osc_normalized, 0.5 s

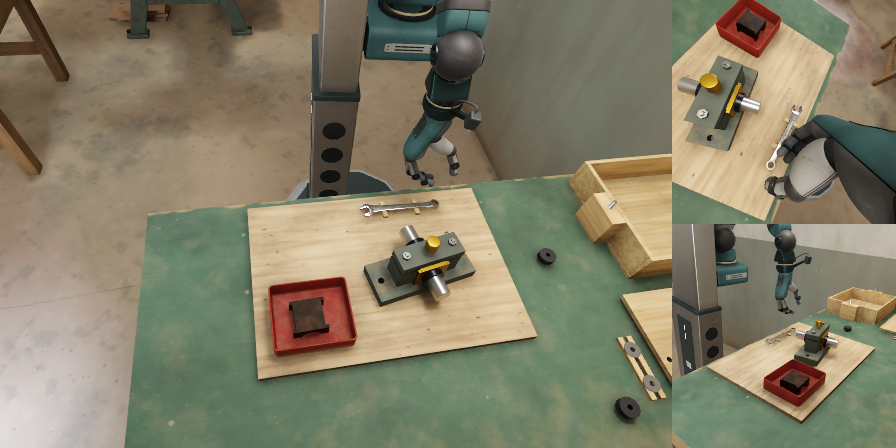R 84 -441 128, 60 -13 -79, -79 5 -61, 32, tips 15 23 124, 21 70 125, 5 70 125. Base. Camera -180 -971 725, 8 57 -82, 100 -4 7

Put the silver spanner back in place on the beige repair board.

[0.122, -0.012, 0.063, -0.373, 0.158, 0.741, 0.34, 0.000, 0.000, 0.000, 0.000, 0.000, 0.000, 0.000, 0.000, 0.000, 0.000, 0.000, 0.000]
